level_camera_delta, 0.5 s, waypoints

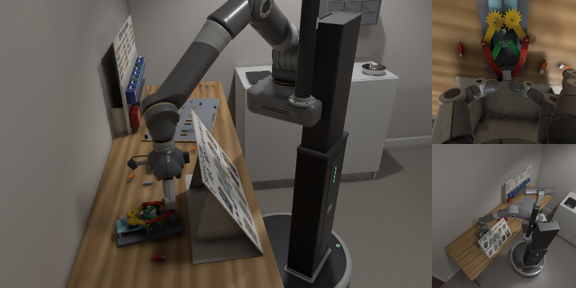R -156 656 828, 0 100 -3, -16 3 99, 17, tips 0 -21 158, 30 118 162, 0 19 160, -30 118 163. Base. Camera 1611, -2 50 87, 100 4 0

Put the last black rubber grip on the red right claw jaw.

R463503612501426500501t500500500i500505495m500500500r500507495 B500500500
